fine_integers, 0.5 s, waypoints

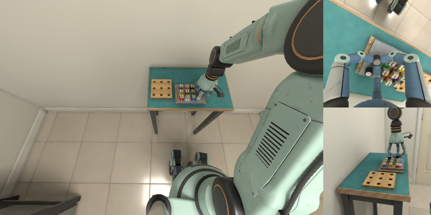R 399 37 840, -9 3 -100, -5 100 3, 17, tips 0 -17 132, 14 8 132, -13 7 132. Base. Camera 36 217 1429, 41 5 -91, 11 -99 0
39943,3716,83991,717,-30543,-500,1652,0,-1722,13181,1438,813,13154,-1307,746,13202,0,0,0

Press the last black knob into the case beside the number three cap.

39951,3730,82298,713,-30549,-497,228,0,-1216,12868,817,406,12746,-635,416,12769,39,33,-2
